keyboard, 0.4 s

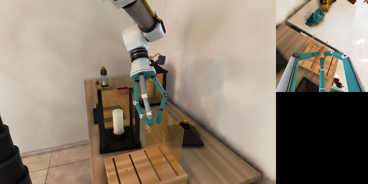R 45 262 438, 18 82 -54, -95 0 -32, 16, tips 0 -15 199, 12 7 199, -12 7 199. Camera 1250, 0 35 94, 100 1 0

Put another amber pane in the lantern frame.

> f6 w1 x8 thumb 0 1 2 index 1 1 2 middle -1 0 2
